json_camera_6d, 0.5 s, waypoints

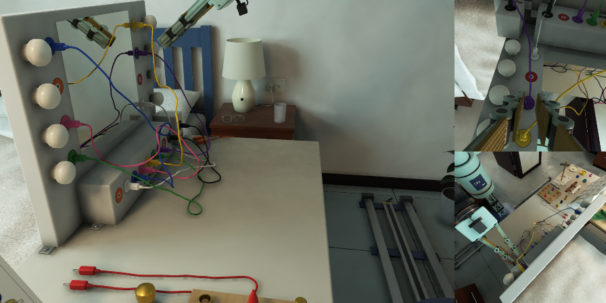R -159 -310 1030, -75 54 38, -16 42 -90, 21. Camera 479, -2 -91 -41
{"arm": {"position": [-0.159, -0.310, 1.030], "rotation": [0.642, 0.732, 0.226, -0.160, 0.416, -0.895], "gripper": 0.021}}

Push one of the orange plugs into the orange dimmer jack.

{"arm": {"position": [-0.074, -0.250, 1.072], "rotation": [0.649, 0.658, 0.381, 0.117, 0.409, -0.905], "gripper": 0.021}}
